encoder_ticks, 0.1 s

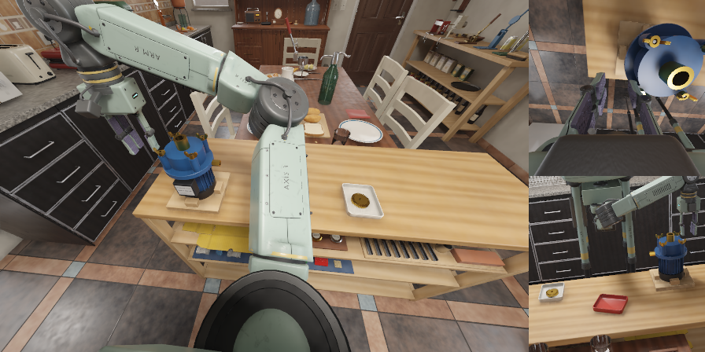R joints 4 112 -69 88 -67 111 -92, 573 344 220, -1 0 -100, 8 -100 0, 36. Torso joints 601. Base. Head 5 47. Camera 236 7 490, 68 6 -73, 9 -100 0
2091,3324,1265,3045,1289,3308,1002,36,601,0,0,2048,2105,2581

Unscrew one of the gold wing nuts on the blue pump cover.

2095,3328,1278,3091,1309,3297,1047,36,601,0,0,2048,2105,2580
